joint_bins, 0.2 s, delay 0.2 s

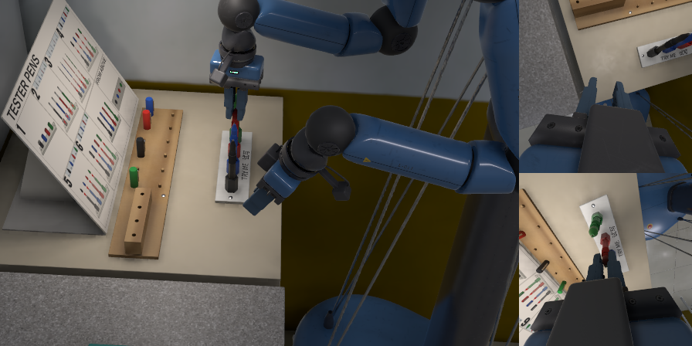R joints -18 0 111 1 -111 117, 408 -107 984, 0 1 -100, -99 15 0, 12. L joints -1 -29 133 12 -76 -24, 354 164 1004, 45 -22 -87, -43 -90 0, 30. Torso joints 828. Base. Camera 358 1171 1943, 0 -75 -66, -100 -4 5

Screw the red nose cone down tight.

128 128 128 128 128 128 67 128 128 128 128 128 128 80 128 128 128 128
